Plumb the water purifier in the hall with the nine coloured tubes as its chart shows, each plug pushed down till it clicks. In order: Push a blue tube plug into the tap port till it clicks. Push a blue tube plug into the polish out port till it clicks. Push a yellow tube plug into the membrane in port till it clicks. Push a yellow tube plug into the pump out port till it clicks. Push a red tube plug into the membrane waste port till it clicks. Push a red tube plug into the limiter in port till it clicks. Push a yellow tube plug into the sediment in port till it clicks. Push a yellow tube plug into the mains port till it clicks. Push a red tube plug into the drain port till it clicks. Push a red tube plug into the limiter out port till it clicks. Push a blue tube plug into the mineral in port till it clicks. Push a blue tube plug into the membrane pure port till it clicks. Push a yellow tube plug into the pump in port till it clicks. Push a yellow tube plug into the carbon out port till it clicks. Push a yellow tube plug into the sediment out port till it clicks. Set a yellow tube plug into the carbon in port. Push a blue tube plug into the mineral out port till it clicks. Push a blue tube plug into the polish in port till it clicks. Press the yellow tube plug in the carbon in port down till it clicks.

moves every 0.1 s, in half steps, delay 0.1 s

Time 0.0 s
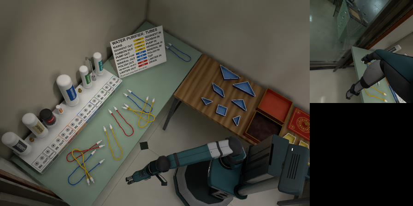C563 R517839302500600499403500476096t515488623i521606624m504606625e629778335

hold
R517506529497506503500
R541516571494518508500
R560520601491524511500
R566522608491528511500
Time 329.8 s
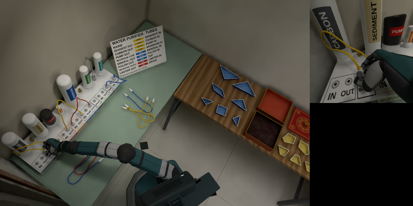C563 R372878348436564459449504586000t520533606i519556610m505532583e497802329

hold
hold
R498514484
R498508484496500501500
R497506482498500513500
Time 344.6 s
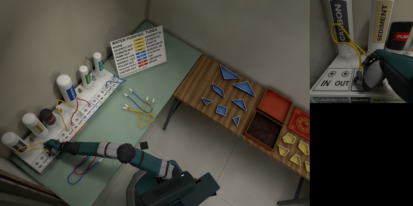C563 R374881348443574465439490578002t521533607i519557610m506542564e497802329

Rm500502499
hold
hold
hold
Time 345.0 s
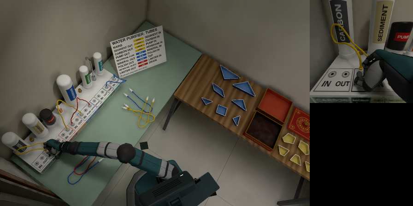C563 R374881348443574465439490579003t519533607i519557610m506544563e497802329

hold
hold
Rt501516493i503483490
Rt500503507i499498506m500499504
Rt498482516i497519513m500498508
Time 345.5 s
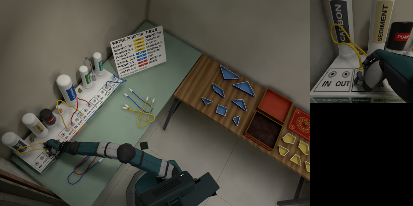C563 R374881348443574465439490579003t519533607i519557610m506545563e497802329

Rt496473515i497532513m500499507
Rt498470510i498532508m500500505
Rt496474504i499518502m500501507
R502512491t494475501i500505500m500501507
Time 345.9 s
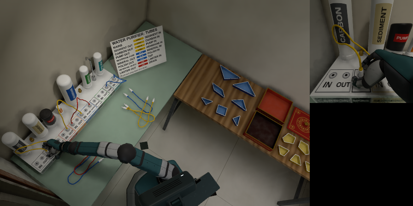C563 R374879348442573464439490579030t521519623i515586626m506543571e497801328

R502502493t491477499m500502506
R503488495t490479497
R506472498499500498500t489485497m500502501
R518454505500502500500t493495498
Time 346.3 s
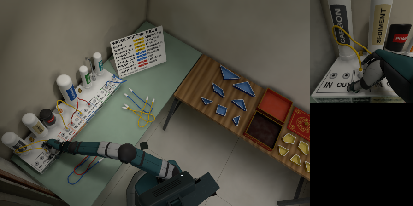C563 R375878347443574464440491579056t517496624i515591626m506544577e498800328

R536438508t500508501m500501499
R553438495t503512502
R571454471499498498500m500499498
R583470447499496498500
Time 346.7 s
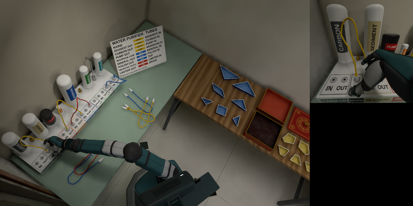C563 R381867348442573465441491580056t513497624i515591626m506545577e506791327

R590480437499494498500t501502500m500499498
R584488445501492498500
R571498463507492496500
R556504484516488491500
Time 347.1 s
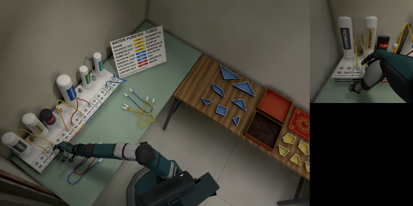C563 R399862338444574463438491578050t515502624i515591626m506544575e521780322

R546508501525484485500
R541508513530480481500
R538506518532478480500
R537504519532478480500
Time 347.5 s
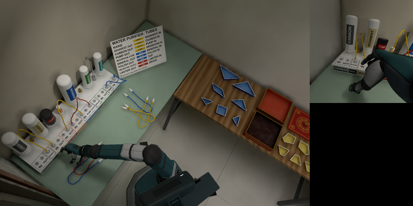C563 R410863338454584470428485568050t515502624i515591626m506544574e529776321

R538502518530478481500
R540498516528478482500
R544498515526478482500
R544500515527478484500
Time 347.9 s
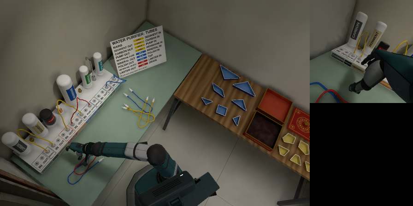C563 R419864342470594484416482552050t515502624i515591626m506544574e534774321

R542500515525478485500
R542498515524478483500
R544500515524476481500
R544500515524476483500
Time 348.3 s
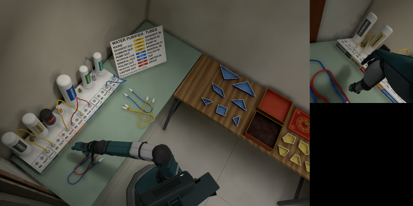C563 R429864345483599498407485534050t515502624i515591626m506544574e539772320

R542500517524476483500
R542500517522474483500
R544500515522474481500
R544504515522474481500
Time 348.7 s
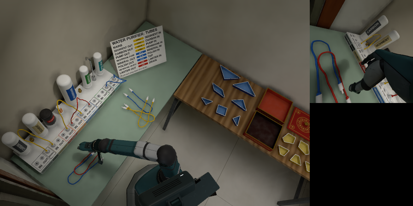C563 R439864349495599514401493514050t515502624i515591626m506544574e544771319

R544512516520474482500
R544526516520474482500
R546544514520474482500
R544558515518474484500
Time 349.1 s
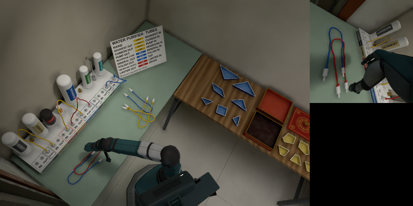C563 R449867352504596529400505494050t515502624i515591626m506544574e548770318

R546568516518472482500
R537556512515478485500
R519528507
hold
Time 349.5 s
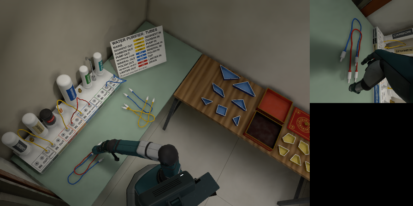C563 R458879356508591541405519477050t515502624i515591626m506544574e546771320

hold
hold
R500500500
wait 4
R501506504
R502512508
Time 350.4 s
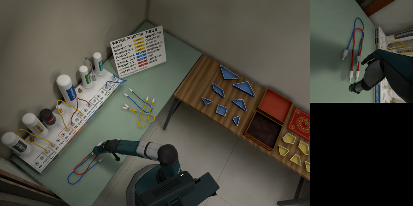C563 R458880356508590542405519476050t515502624i515591626m506544574e545771320

R503514510
R503514510
R503514512502502501500
R503514512
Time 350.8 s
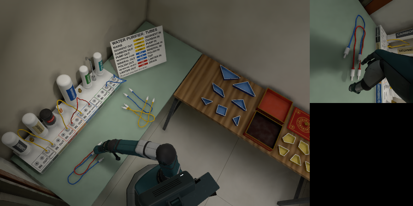C563 R459883358508590542405520477050t515502624i515591626m506544574e543771321

R503514510
R504514507
R502518506
R497522505
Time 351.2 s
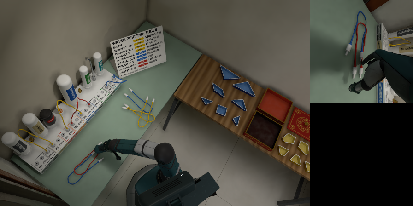C563 R459886360508590543404519478050t515502624i515591626m506544574e541772322

R480518516500502500500
R460506528
R458500529500502500500
R466500520
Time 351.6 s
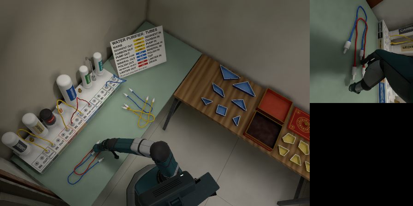C563 R454889364509590543404519479050t515502624i515591626m506544574e534774326

R473500514
R471500515
R471500515
R475498513
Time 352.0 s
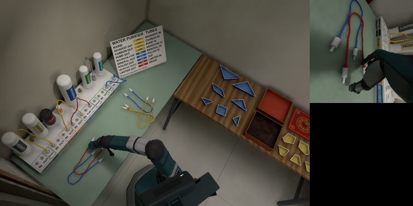C563 R447889367509590543404520479050t515502624i515591626m506544574e530777328

R488488508
R497476503
R496470499501502504500
R488472501502502508500
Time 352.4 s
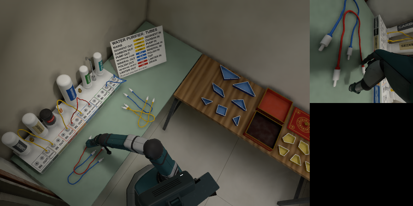C563 R445887368509590543404520479050t515502624i515591626m506544574e530777328

R483476505503502510500
R481482506503500512500
R478488504503500512500
R478494504503502512500
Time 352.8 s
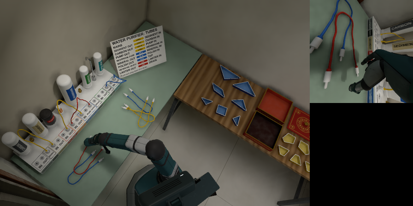C563 R441881369502589545403512481050t515502624i515591626m506544574e531776327

R478500504503502512500
R478502504504500513500
R476504505504500513500
R478508504503502512500
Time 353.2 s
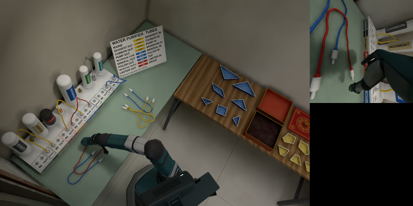C563 R436881370496588547402505482050t515502624i515591626m506544574e530776327

R487506504502502508500
R496502501501500504500
hold
hold
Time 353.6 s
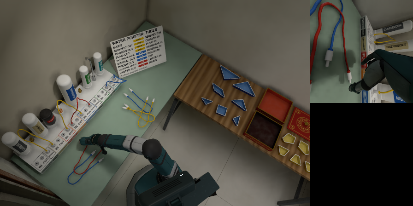C563 R433882371491587548402500482050t515502624i515591626m506544574e528777328

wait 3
Rt501505496i500493491
Rt501511489i500489484
Rt500512483i501489483
Rt500509486i501491490
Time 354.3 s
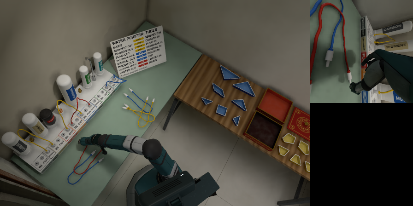C563 R433882371491587548402500482040t516508621i515582618m506544574e528777328

Rt501509492i502490497
Rt501509497i501494499
R501502502t501505499i501495500
Ri500497500
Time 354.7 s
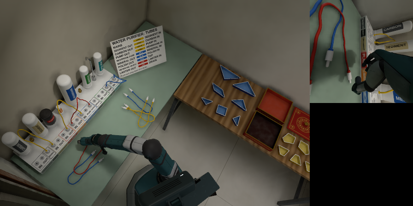C563 R433882371491587548402500482020t517522607i517571608m506544574e528777328

hold
R500504500t500501500
R501508502t499500499i500498499
R499510502t500503499i501496498m500500498
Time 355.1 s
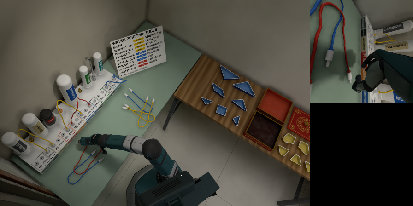C563 R433882371491587548402500482018t517523606i517568608m506544574e528778328

R499512504t500501500i500499500m500499500
R499516504500502500500t500503500i500498500m500500499
R501518504t500501501i499502501m500500501
R501516504i500502500
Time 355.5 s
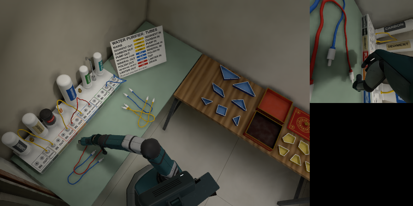C563 R433885372491587548402500483015t517525606i517566607m506543574e526779329

R502514506
R500516506
R499516504500502500500
R501516504
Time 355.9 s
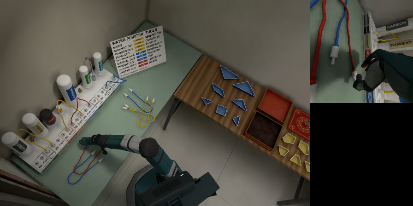C563 R433889373492587548401500483015t517526607i517568607m506544574e523780331

R502514506
R502514506
R502514506
R502514506500502500500
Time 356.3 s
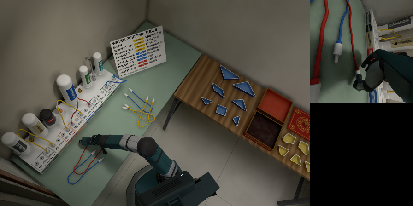C563 R433892374492587548401500484015t517526607i517568607m506544574e522781331

R502514506
R502514506
hold
hold
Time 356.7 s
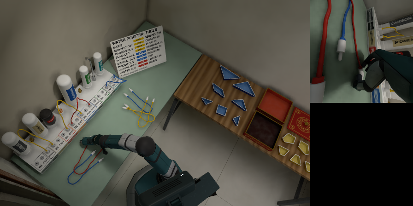C563 R434895375493587549401500485015t517526607i517568607m506544574e520782333

R500502500
Rt500499500
Rt501505500i500496501
hold
Ri501495500
Ri500495500
